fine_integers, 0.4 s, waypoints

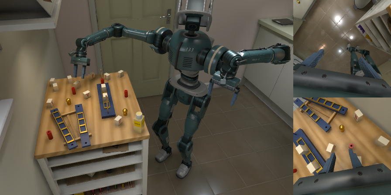R 599 -428 1105, 44 25 -86, 48 -88 -1, 41. L 308 382 1209, 0 0 -100, 0 -100 0, 110. Base. Camera 1179 680 1845, -59 -53 -61, -68 73 2
59949,-42770,110520,-28174,-7092,-7613,4145,30845,38214,120915,-31415,-10,-19,11000,0,0,0

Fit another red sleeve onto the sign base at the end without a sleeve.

64805,-44524,105352,-28127,-6986,-8009,4145,30854,38211,120906,-31418,-9,-8,11000,2,3,3
